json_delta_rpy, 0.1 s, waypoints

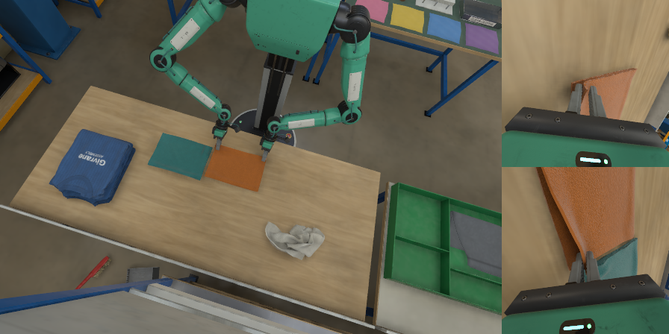R 447 -196 827, 58 1 -81, 81 1 58, 6. L 431 67 826, 58 1 -82, 81 -10 57, 14. Base. Camera 1034 64 2123, -38 -4 -93, -28 96 8

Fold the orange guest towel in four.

{"right": {"position": {"x": 0.1, "y": 0.3, "z": 3.1}, "rotation": {"roll": 0.0, "pitch": -0.2, "yaw": 0.0}, "grip": 0.18}, "left": {"position": {"x": -0.6, "y": -0.4, "z": 3.3}, "rotation": {"roll": -0.1, "pitch": 0.1, "yaw": 0.2}, "grip": 0.18}, "base": {"forward": 0.0, "left": 0.7, "turn_left": 0.0}}
